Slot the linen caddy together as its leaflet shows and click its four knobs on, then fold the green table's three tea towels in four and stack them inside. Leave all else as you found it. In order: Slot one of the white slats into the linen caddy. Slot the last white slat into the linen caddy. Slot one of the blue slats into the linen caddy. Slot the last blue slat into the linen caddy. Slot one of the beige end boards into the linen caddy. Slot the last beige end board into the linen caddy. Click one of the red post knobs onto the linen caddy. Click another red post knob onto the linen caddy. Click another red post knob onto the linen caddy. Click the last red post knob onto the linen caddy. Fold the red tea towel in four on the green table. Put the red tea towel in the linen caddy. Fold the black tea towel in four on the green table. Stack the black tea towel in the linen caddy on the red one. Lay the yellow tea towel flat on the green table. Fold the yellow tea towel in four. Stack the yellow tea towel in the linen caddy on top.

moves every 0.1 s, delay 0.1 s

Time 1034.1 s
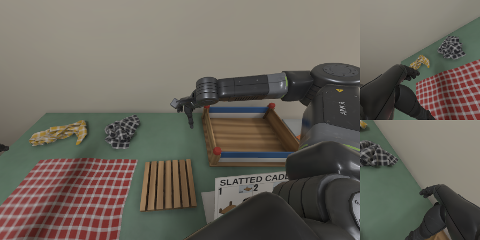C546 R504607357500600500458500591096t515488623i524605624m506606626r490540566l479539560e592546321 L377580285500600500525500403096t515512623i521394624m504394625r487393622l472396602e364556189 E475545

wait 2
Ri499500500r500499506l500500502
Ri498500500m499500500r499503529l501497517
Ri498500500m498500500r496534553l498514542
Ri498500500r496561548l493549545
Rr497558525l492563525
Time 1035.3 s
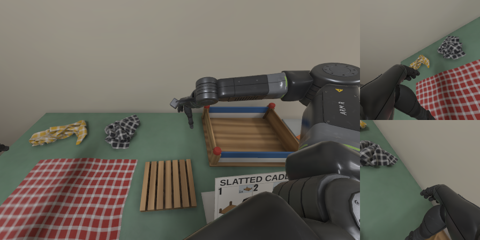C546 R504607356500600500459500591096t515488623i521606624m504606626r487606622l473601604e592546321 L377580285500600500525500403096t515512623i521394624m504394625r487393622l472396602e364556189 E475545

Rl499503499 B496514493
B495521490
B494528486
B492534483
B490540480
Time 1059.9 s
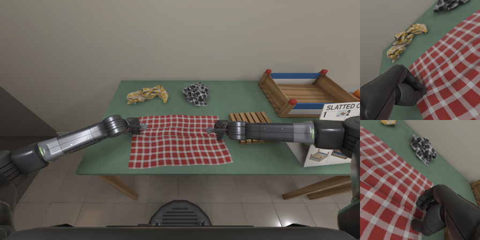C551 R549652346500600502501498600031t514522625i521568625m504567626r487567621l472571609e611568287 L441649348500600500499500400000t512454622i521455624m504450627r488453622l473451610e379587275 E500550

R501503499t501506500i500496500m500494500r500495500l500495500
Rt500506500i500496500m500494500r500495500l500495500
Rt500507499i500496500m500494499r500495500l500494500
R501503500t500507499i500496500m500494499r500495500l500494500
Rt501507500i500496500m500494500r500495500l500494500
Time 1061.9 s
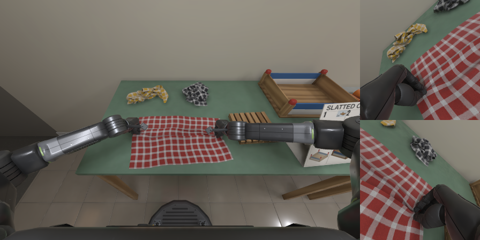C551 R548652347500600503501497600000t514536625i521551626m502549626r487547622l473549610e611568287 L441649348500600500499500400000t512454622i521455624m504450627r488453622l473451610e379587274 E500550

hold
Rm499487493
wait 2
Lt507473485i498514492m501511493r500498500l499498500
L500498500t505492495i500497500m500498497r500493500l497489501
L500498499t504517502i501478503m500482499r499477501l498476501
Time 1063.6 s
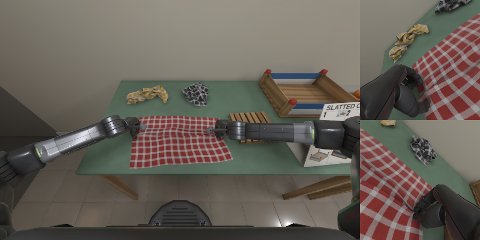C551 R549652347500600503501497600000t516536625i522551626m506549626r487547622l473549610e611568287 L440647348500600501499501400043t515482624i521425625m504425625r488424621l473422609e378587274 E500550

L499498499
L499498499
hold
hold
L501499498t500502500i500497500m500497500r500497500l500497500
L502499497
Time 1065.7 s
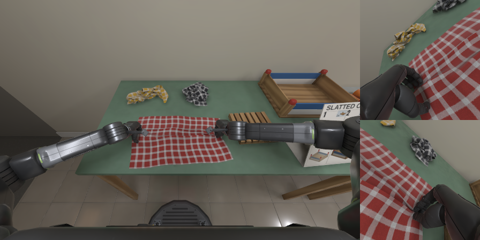C551 R549652347500600503501497600000t516536625i522551626m506549626r487547622l473549610e611568287 L441651344500600503499503400047t515484624i521422625m504422625r488422621l473420609e378589272 E500550

hold
L501499499
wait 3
L500500500
L500501500
L500502499
L500502499
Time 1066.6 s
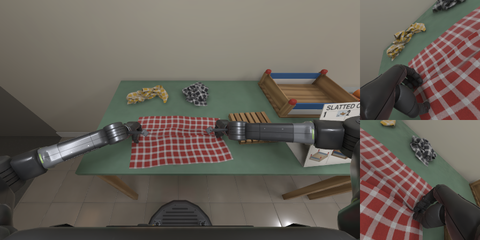C551 R549652347500600503501497600000t516536625i522551626m506549626r487547622l473549610e611568287 L441652344500600503499503400047t515484624i521422625m504422625r488422621l473420609e378589272 E500550

L500502500
L500503500
hold
L500502499
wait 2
Lt500497500i500502500m500503500r500502500l500503500
Lt500495500i500504500m500505500r500505500l500505500
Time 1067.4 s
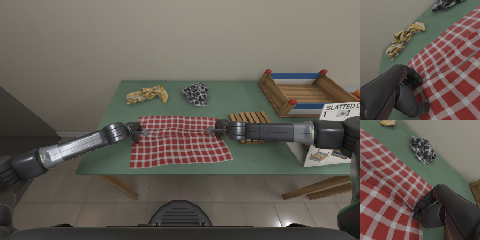C551 R549652347500600503501497600000t516536625i522551626m506549626r487547622l473549610e611568287 L441652345500600503499503400047t515484624i521422625m504422625r488422621l473420609e379589272 E500550

Li500504500m500505500l500505500
Lt500495500i500505500m500505500r500505500l500505500
Lt501495500i500504500m500505500r500505500l500505500
Li500504500m500505500r500505500l500505500
Lt501495500i500504500m500505500r500505500l500505500
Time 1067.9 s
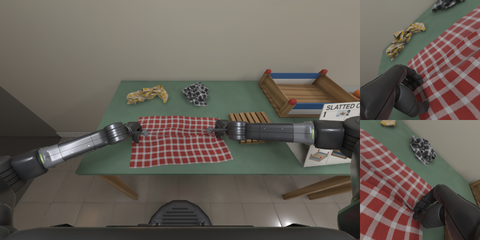C551 R549652347500600503501497600000t516536625i522551626m506549626r487547622l473549610e611568287 L441652345500600502499502400038t514482624i521428625m504429625r488428621l472427609e378589272 E500550

Lt500495500i500504500m500505500r500505500l500505500
Lt500495500i500504500m500505500r500505500l500505500
Lt500494500i500504500m500505500r500505500l500505500
Lt501494500i500504500m500505500r500505500l500505500
Lt501493500i500504500m500505500r500505500l500505500
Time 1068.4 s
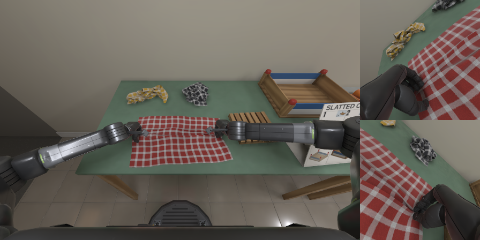C551 R549652347500600503501497600000t516536625i522551626m506549626r487547622l473549610e611568287 L441652345500600502499502400028t514478625i521434625m504437625r488436621l472435609e378589272 E500550

Lt501493500i500504500m500505500r500505500l500505500
Lt501492500i500504500m500505500r500505500l500505500
Lt501492499i500505500m500505500r500505500l500505500
Lt500492499i500505500m500505500r500505500l500505500
Lt500492499i500505500m500505499r500505500l500505500
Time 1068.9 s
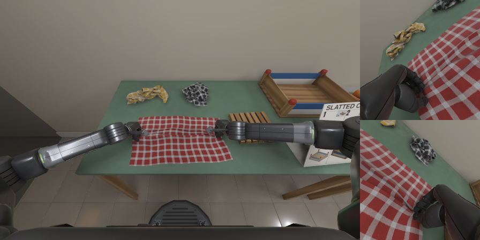C551 R549652347500600503501497600000t516536625i522551626m506549626r487547622l473549610e611568287 L441652345500600503499503400014t515471625i521440625m504444626r488444622l472443609e378589272 E500550

Li500505500m500505500r500505500l501505500
Lt500494500i500505500m500505500r500505500l501505500
Lt500494500i500505500m500505500r500505500
Lt500493500i500506500
Lt501496499i500506498l500501500
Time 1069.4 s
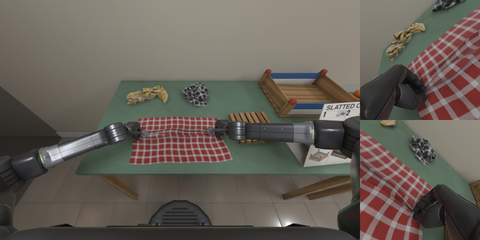C551 R549652347500600503501497600000t516536625i522551626m506549626r487547622l473549610e611568287 L441652345500600503499503400002t514465625i521447626m504450626r488451622l473449609e378589272 E500550

Lt502482494i499509497m500506497
Lt504468487i498515494m501510495
Lt506458479i498519490m501513493
hold
Li498520490
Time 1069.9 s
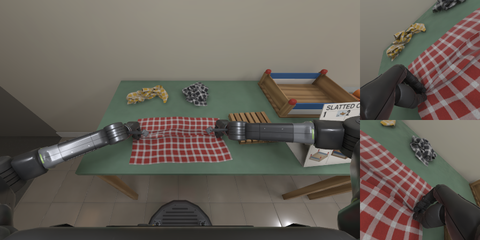C551 R549652347500600503501497600000t516536625i522551626m506549626r487547622l473549610e611568287 L441652345500600503499503400000t514464625i521451625m505451626r488453622l473451609e378589272 E500550

hold
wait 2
R501501498 L500500499
R501497498499500500500 L500497499499500500500t505460479
R502492499 L500492499
R502487500499500500500 L500487499498501500500
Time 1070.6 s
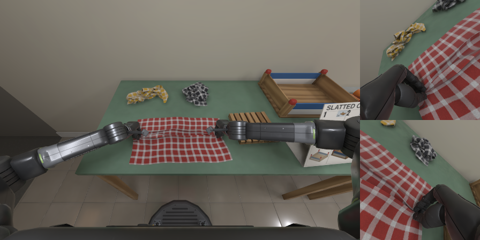C551 R549652346500600502501498600000t516536625i522551626m506549626r487547622l473549610e611568287 L441652344500600503499503400000t515463625i522449626m505451627r488453622l473451609e378589272 E500550

R502484499498500500500 L500483499
R502482499498500500500 L500482500498500500500
R501482499 L500482499
R501482498 L500482498
R501482496 L500482497
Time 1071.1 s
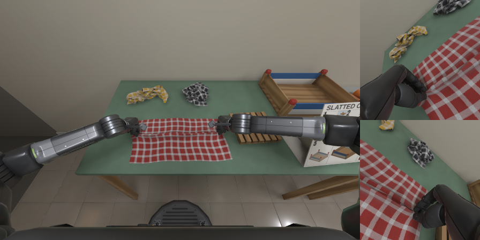C551 R549643346500600500501500600000t516536625i522551626m506549626r487547622l473549610e613564286 L441643344500600500499500400000t515462625i522449626m505451626r488453622l473451609e377586273 E500550

R501482495e504490497 L500483497
R501483494e504489497 L499483496
R501483493 L500483496
R501484493 L500483495
R501484493 L500483495
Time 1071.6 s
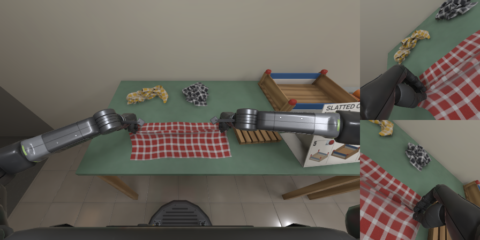C551 R550635344500600500501500600000t516536625i522551626m506549626r487547622l473549610e616559284 L441635343500600500499500400000t515462625i522449626m505451626r488453622l473451609e376583273 E500550

R501483493 L500483495
R500483493 L500482495
R500483493 L500483495
R501483493 L500483494
R501483493 L500483495
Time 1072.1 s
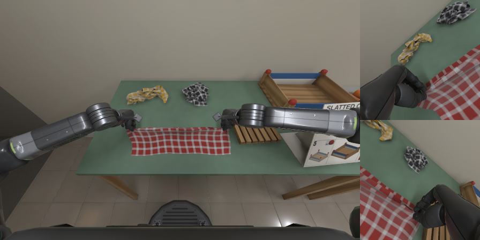C551 R550626340500600500501500600000t516536625i522551626m506549626r487547622l473549610e618556281 L441626340500600500499500400000t515462625i522449626m505451626r488453622l473451609e374580272 E500550

R501483493 L500482495
R501483493 L500482495
R501483493e503490496 L499483494e499497500
R501483493 L500483494e497490501
R501483493 L500484493
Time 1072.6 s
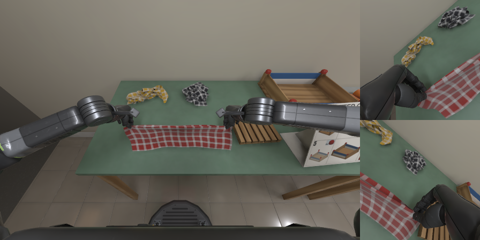C551 R550617337500600500501500600000t516536625i522551626m506549626r487547622l473549610e620552278 L441617338500600500499500400000t515462625i522449626m505451626r488453622l473451609e373577272 E500550

R501485494 L500485494
R501487494 L500487495
R501489495 L499489496
R500492496 L499492497
R500495498 L500495498
